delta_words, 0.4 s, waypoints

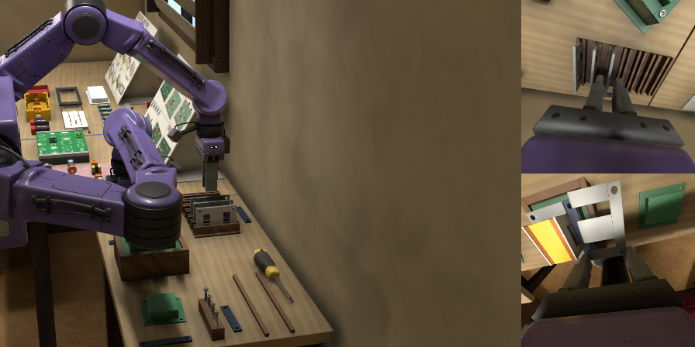R -251 700 1554, -1 100 0, 22 0 -98, 63. L -110 720 1867, 0 100 -1, -28 1 96, 20. Base. Camera 1591, 1 35 94, 100 -2 0

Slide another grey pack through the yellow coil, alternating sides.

R left 3 down 13 away 7 ccw 4 tipright 1 close 10 L down 1 away 1 tipaway 0 B500500500
